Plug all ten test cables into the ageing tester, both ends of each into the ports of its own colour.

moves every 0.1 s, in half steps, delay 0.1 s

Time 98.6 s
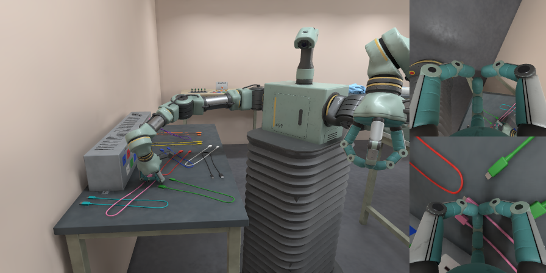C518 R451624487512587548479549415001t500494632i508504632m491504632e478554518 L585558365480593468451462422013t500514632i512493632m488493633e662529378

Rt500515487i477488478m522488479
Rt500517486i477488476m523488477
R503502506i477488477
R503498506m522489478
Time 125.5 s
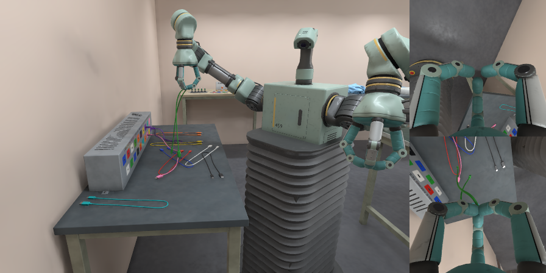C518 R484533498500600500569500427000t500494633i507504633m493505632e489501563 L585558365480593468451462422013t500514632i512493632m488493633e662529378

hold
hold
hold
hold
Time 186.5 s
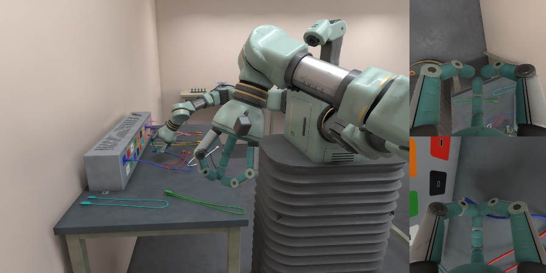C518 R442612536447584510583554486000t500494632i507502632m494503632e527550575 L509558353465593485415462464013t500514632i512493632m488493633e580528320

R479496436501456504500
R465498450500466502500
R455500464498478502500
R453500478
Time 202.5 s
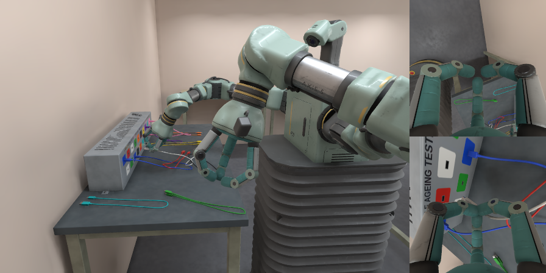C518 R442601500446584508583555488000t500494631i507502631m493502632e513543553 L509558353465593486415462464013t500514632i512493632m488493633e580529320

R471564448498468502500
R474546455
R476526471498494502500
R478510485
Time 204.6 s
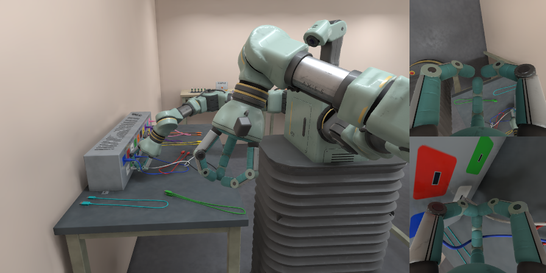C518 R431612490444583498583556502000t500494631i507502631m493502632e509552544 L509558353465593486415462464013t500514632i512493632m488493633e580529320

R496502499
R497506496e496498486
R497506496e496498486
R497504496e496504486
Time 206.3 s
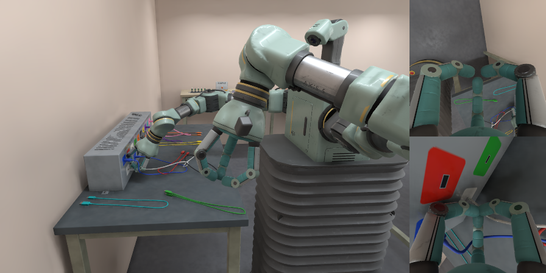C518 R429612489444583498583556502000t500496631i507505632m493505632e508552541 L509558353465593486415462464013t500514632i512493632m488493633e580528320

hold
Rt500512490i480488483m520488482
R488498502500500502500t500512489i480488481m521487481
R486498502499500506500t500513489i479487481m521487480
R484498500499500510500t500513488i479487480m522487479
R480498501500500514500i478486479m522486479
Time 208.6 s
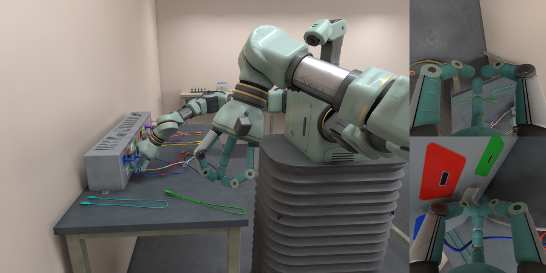C518 R428613488437578498578563502000t500495632i507504632m493504633e509554543 L509558353465593486415462464013t500514632i512493632m488493633e580528320

R511500505t500488501i508505500m492505500
R515500504i510507501m491507501
R517496504i506504501m491507501
R519492503i502502501m494505501
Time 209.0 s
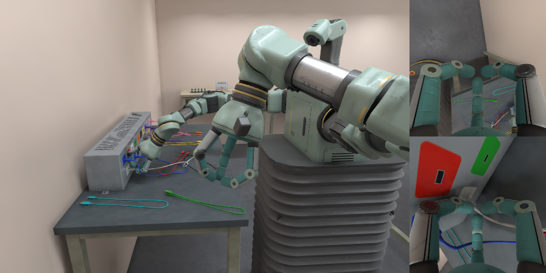C518 R430613489437578498578563502018t500483633i515508632m485508632e510554545 L509558353465593486415462464013t500514632i512493632m488493633e580528320

R518484501m496504501
R518468501
R519450503m499502501
R523430509500506500500m500501501
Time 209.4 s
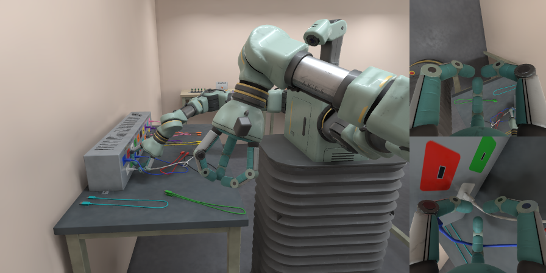C518 R433609489437578498578563502021t500483633i515509633m482511633e510551547 L509558353465593486415462464013t500514632i512493632m488493633e580528320

R530416516500514500500t500502500i499499500
R536418529500526498500t500503500i498498500m504497500
R539430545500536498500m504496500
R540448559500544498500m505496499
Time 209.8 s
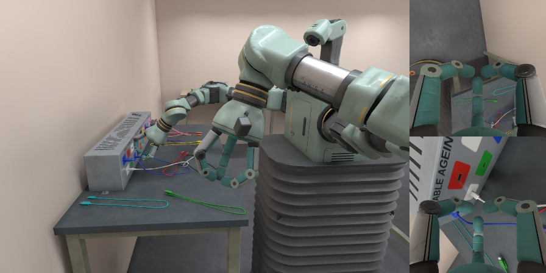C518 R438597492438578504578562495018t500485633i514508633m484510633e511543549 L509558353465593486415462464013t500514632i512493632m488493633e580528320

R540464569500546498500t500502499i496498498m503498498
R539480575499548496500t500500499i499500500m501499500
R537490580499548496500t500499500m501500500e512474516
R538496582499548496500t500499501i501501501
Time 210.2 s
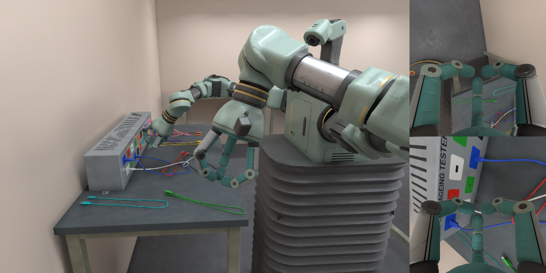C518 R445592506443579522574561471012t500486632i511507632m487508633e514535553 L509558353465593486415462464013t500514632i512493632m488493633e580528320

R538498582499548496500
R538498582499548496500
R536500582500548498500
R536500582498548498500
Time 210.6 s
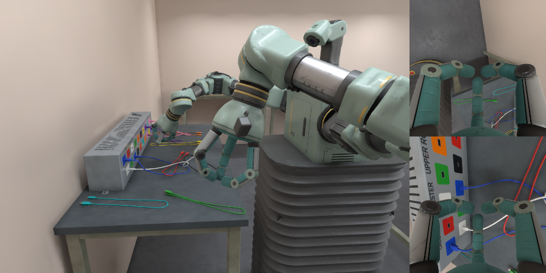C518 R451592520453580536564559451013t500485633i512507633m488508632e517533557 L509558353465593486415462463013t500514632i512493632m488493633e580529320

R536500582498548498500e515482520
R536498582498548498500e514478516
R536498584498548498500
R536500584498546498500
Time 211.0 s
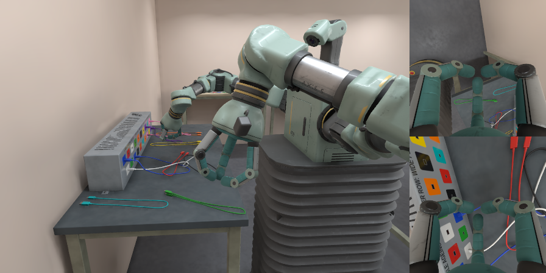C518 R457592532464581546550558436013t500485633i512507633m488508632e519530561 L509558353465593486415462464013t500514632i512493632m488493633e580528320

R536500582497546496500
R534506582498546498500
R533514580498548498500
R533528574498548498500
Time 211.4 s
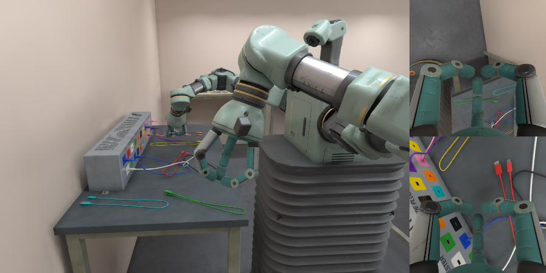C518 R464593548480583553528556422013t500485633i512507633m488508632e523530567 L509558353465593486415462464013t500514632i512493632m488493633e580529320

R529544567498548498500
R521556552498548498500
R515566536498548500500
R507564521498546500500
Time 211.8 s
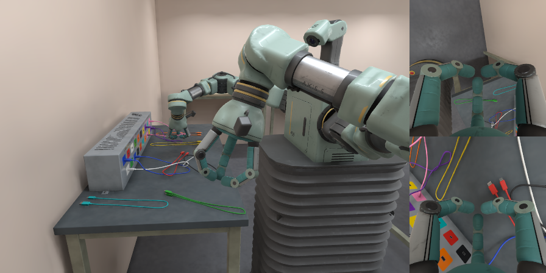C518 R468602558497584555505555417013t500485633i512507633m488508632e523536569 L509558353465593485415462464013t500514632i512493632m488493633e580528320

R504562512498546500500
R503554506498540500500
R502550502498530500500
R502536502498518500500
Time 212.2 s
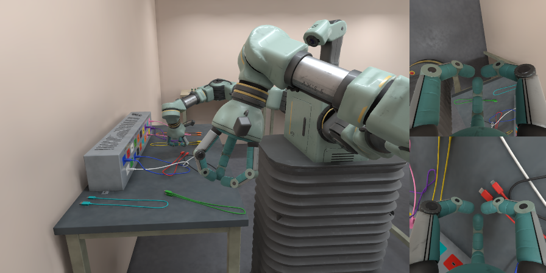C518 R469611559509584553486554417013t500485633i512507633m488508632e520542566 L509558353465593486415462464013t500514632i512493632m488493633e580528320

hold
hold
hold
R504498501494486501500t500499500i502501500m498500500
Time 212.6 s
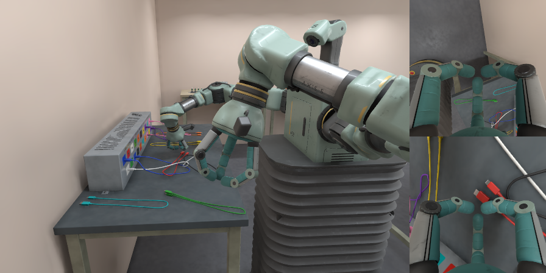C518 R469615559512584552482554418013t500485633i512507633m488508632e519545564 L509558353465593485415462464013t500514632i512493632m488493633e580528320

R506498503488474500500t500490500i509505500m491505500
R509498505483464496500t500483500i516509501m484509501
R509498507481462495500t500484501
R509500507481462495500
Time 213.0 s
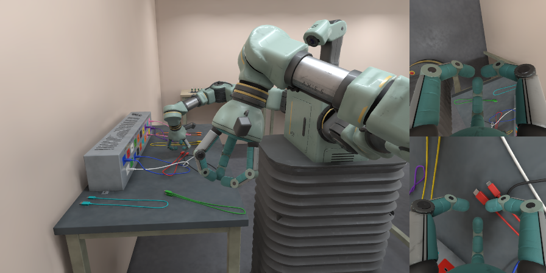C518 R469615560505588547497547412041t500471633i524514633m475514633e523545570 L509558353465593486415462464013t500514632i512493632m488493633e580529320

R509500507483462494500
R509500505483462492500
R509500507483462492500
R511502507483462490500
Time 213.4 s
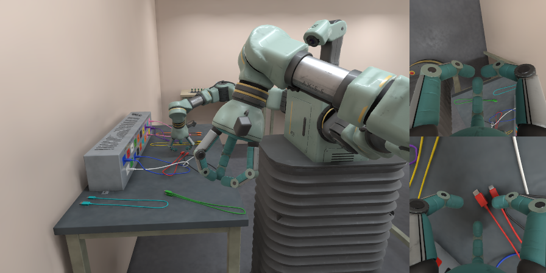C518 R470616560500592539517539409049t500467634i528516634m472516634e527545575 L509558353465593486415462464013t500514632i512493632m488493633e580529320

R511502509484462490500
R511504507486462488500
R509504507486462488500
R509504505486462486500
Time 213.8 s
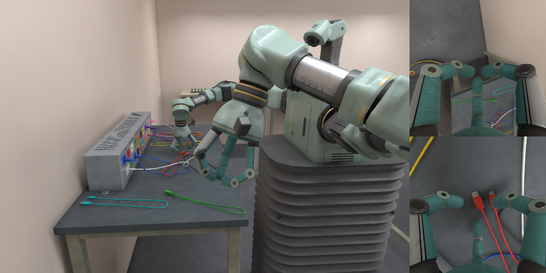C518 R472617561498595530539529413050t500467634i528516634m472517634e531546579 L509558353465593485415462464013t500514632i512493632m488493633e580529320

R509504507488462486500
R509504505488462486500
R507506505490462485500
R506508503490462485500
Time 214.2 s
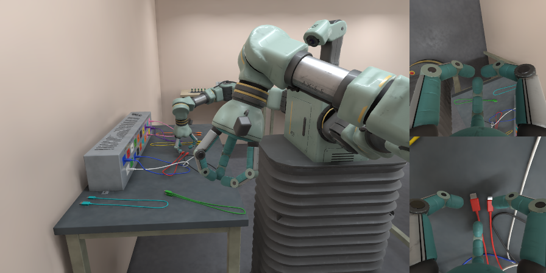C518 R473618562501598522563517424050t500467634i528516634m472517634e534546582 L509558353465593485415462464013t500514632i512493632m488493633e580528320

R505510503492466487500
R506516501495476491500
R505522503
R504520501
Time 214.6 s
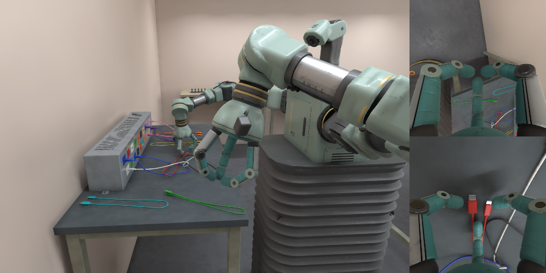C518 R474621562504598519575510434050t500467634i528516634m472517634e534546581 L509558353465593485415462464013t500514632i512493632m488493633e580528320

R500514502
R494506501
R484500504
R478498505
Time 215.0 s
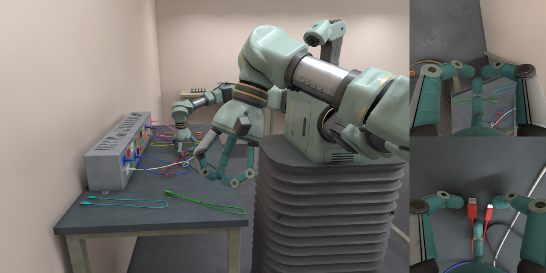C518 R473623562504598518575509435049t500467634i528516634m472517633e533548581 L509558353465593485415462464013t500514632i512493632m488493633e580528320

R475498506
R475498506
R475498506m499500501
R477498505
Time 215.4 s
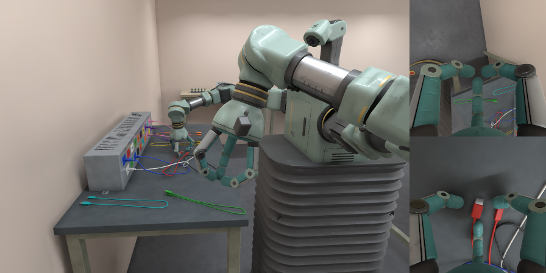C518 R468623563504598518575509435049t500467634i528516634m472517633e530549578 L509558353465593485415462464013t500514632i512493632m488493633e580528320

R477498505
hold
R492496503m499499501
R502488502
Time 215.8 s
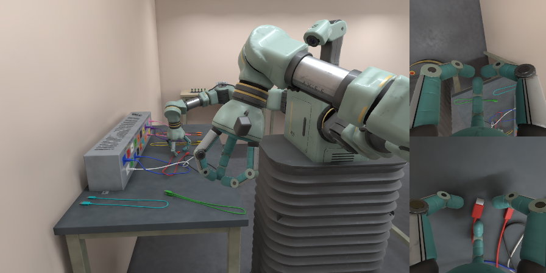C518 R465623564504598518575509435049t500467634i528516634m472517634e528549576 L509558353465593485415462464013t500514632i512493632m488493633e580528320

R506478501500502502500t500504499i497498499m503497500
R508474499503512506500t500512499i490494499m510494499
R506476499506524511500t500511499m510495498
R504482497510534515500i489494499m509496498
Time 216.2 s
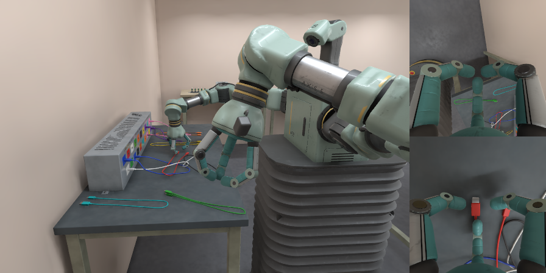C518 R465620564502598519573511432037t500474633i523513633m476513634e529548577 L509558353465593485415462464013t500514632i512493632m488493633e580528320

R499484496511538519500t500506499i495497499m506497499
R497484492513538518500i495497500m505497500
R492484489512536516500t500503500i496498500m504497500
R490486487514536516500t500503500m504498500
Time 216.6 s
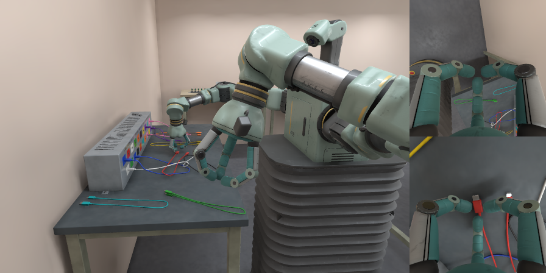C518 R465618563497597526555523419020t500482632i516509633m484509633e529547577 L509558353465593485415462464013t500514632i512493632m488493633e580528320

R490488485514536514500t500503500
R490490485516536514500t500501499i497498498m503498498
R490492487516536514500t500507496i489494493m511494493
R490494487516536514500t500502499i497498498m503498498
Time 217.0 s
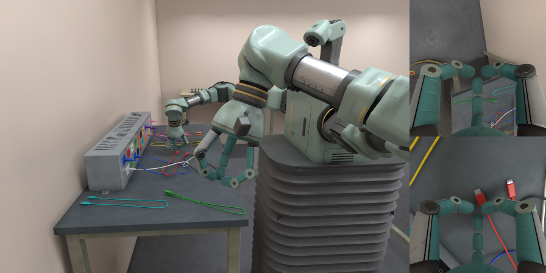C518 R463616561496594535534534412013t500484632i512507632m488507632e527546574 L509558353465593485415462464013t500514632i512493632m488493633e580528320

R492494489518538512500t500507497i492495495m508495495
R492496489517538510500t500498503i505503504m495503504
R492496489519536509500t500498502
R493496491519536507500
